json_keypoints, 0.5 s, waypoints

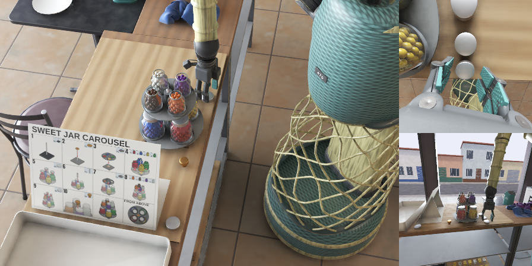R 463 -293 854, 1 0 -100, -84 -54 -1, 61. Base. Camera 1120 878 2388, -28 -53 -80, -87 50 -3
{"arm": {"points": [461.8, -293.1, 973.6, 496.9, -270.8, 854.1, 429.2, -314.5, 853.2]}, "base": [0.0, 0.0, 0.000]}

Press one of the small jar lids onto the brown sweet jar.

{"arm": {"points": [461.4, -291.0, 951.6, 496.2, -268.1, 832.1, 428.4, -311.8, 831.2]}, "base": [0.5, 0.1, 0.000]}
